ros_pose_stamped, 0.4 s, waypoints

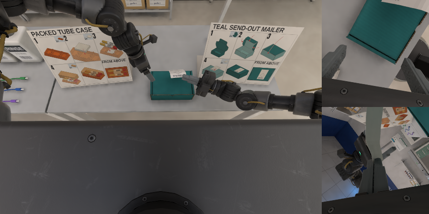R 445 -113 964, 32 94 7, -42 21 -88, 0. L 494 53 948, 2 -30 -95, -95 -31 8, 96. Base. Camera 105 -1 1492, 35 0 -94, -1 -100 0
right_pose: {position: {x: 0.4452, y: -0.1127, z: 0.9640}, orientation: {x: -0.626, y: 0.268, z: 0.056, w: 0.730}}
right_gripper: {position: 0.0000}
left_pose: {position: {x: 0.4943, y: 0.0532, z: 0.9477}, orientation: {x: 0.804, y: -0.575, z: 0.098, w: 0.119}}
left_gripper: {position: 0.0960}
base: {forward: 0.0000, left: 0.0000, turn_left: 0.000}

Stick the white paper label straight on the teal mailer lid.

right_pose: {position: {x: 0.4456, y: -0.1121, z: 0.9641}, orientation: {x: -0.626, y: 0.267, z: 0.057, w: 0.731}}
right_gripper: {position: 0.0002}
left_pose: {position: {x: 0.5303, y: -0.0012, z: 0.9115}, orientation: {x: 0.708, y: -0.688, z: 0.121, w: 0.102}}
left_gripper: {position: 0.0915}
base: {forward: -0.0002, left: 0.0000, turn_left: 0.000}
